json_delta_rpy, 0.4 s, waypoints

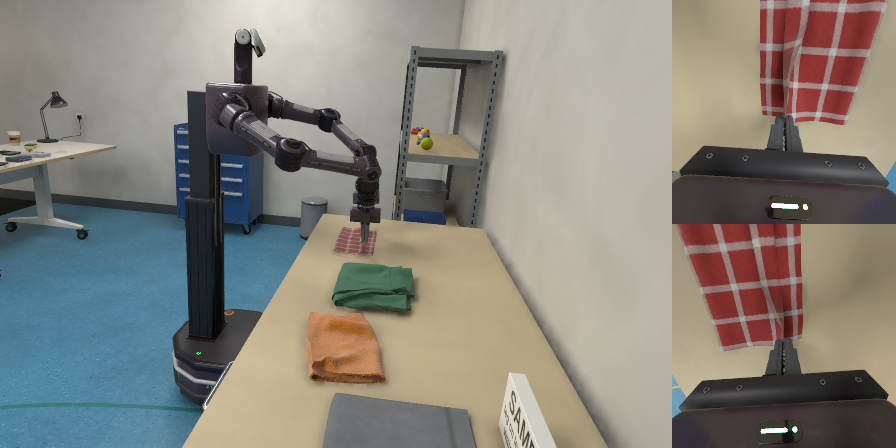R 596 -197 858, 5 1 -100, 100 0 5, 2. L 585 83 856, 11 -1 -99, -99 2 -11, 2. Base. Camera 668 -1842 1417, -11 95 -29, 99 13 6

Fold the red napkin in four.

{"right": {"position": {"x": 6.6, "y": -1.0, "z": -8.1}, "rotation": {"roll": -0.4, "pitch": 2.7, "yaw": -0.4}, "grip": 0.03}, "left": {"position": {"x": 6.6, "y": 0.2, "z": -7.3}, "rotation": {"roll": 0.0, "pitch": 2.6, "yaw": 0.2}, "grip": 0.03}, "base": {"forward": -0.1, "left": 0.0, "turn_left": 0.0}}
